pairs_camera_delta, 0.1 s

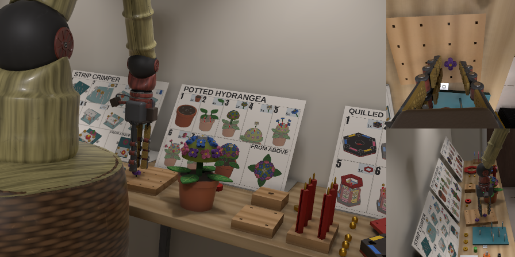R -159 97 1255, -8 98 18, -32 15 -94, 33. Base. Camera 412, 8 -98 -19

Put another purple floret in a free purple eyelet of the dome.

position x=-1 y=+10 z=+2 rotation rx=+0.1 ry=+0.0 rz=+0.0 grip=+1 | base forward=+0 left=+0 turn_left=+0.0
